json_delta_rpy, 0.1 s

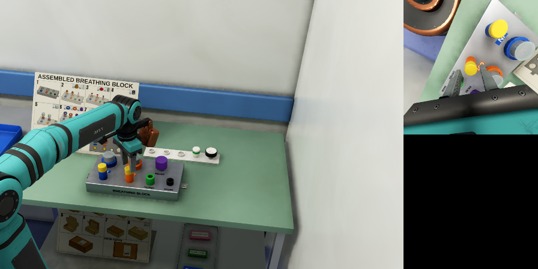R 435 -236 917, 0 0 -100, 87 50 0, 41. Base. Camera -713 -251 1845, 80 -17 -57, -16 -98 5

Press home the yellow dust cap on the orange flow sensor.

{}
